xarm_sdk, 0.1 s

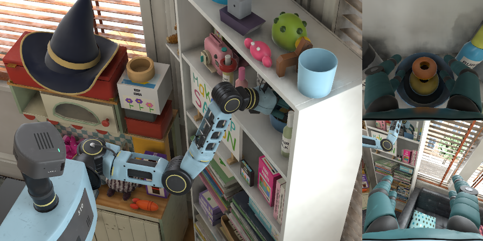R 324 -338 1405, 56 82 -11, 81 -52 26, 112, tips 19 -66 131, 19 66 131, -19 66 131, -19 -66 131. L 611 480 1539, 71 57 -41, 62 -78 0, 82, tips 19 49 131, 19 -49 131, -19 -45 131, -19 46 131. Camera 735 -711 2695, -25 65 -72, 95 30 -6
right.set_servo_cartesian([323.6, -338.4, 1404.6, 112.4, -73.4, 124.4])
right.set_gripper_position(850)
right.move_thumb(18.6, -65.8, 131.2)
right.move_index(18.6, 65.7, 131.2)
right.move_middle(-18.6, 65.7, 131.2)
right.move_ring(-18.6, -65.7, 131.2)
left.set_servo_cartesian([610.9, 480.2, 1538.8, 179.8, -65.7, 38.6])
left.set_gripper_position(621)
left.move_thumb(18.6, 48.7, 131.3)
left.move_index(18.6, -49.1, 131.4)
left.move_middle(-18.6, -45.5, 131.0)
left.move_ring(-18.6, 45.6, 131.2)

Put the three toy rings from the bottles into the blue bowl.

right.set_servo_cartesian([323.8, -338.3, 1404.6, 112.2, -73.5, 124.6])
left.set_servo_cartesian([570.0, 462.2, 1555.3, 179.8, -67.6, 42.5])
left.set_gripper_position(624)
left.move_thumb(18.6, 48.9, 131.3)
left.move_index(18.6, -49.3, 131.4)
left.move_middle(-18.6, -45.2, 131.4)
left.move_ring(-18.6, 45.4, 131.1)
